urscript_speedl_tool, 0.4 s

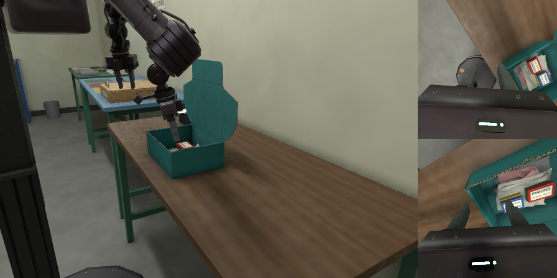R -112 299 909, 21 98 4, -18 0 98, 70. L -330 169 1147, 3 97 22, 99 0 -14, 40. Base. Camera 446, 0 33 94, 100 0 0

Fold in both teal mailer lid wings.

speedl(in_tool([0.000, 0.003, 0.000, 0.00, 0.00, 0.00]), a=5) # right
rq_move(92) # right
speedl(in_tool([0.002, -0.001, 0.001, 0.00, 0.00, 0.00]), a=5) # left
rq_move(161) # left
set_base([-0.031, 0.067, -0.284])
